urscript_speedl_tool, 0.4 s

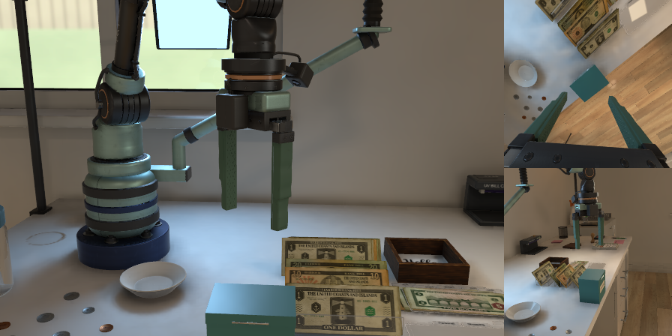R 1 175 529, 0 100 1, 64 1 -77, 80. Camera 379, 0 23 97, 100 0 0

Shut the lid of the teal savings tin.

halt
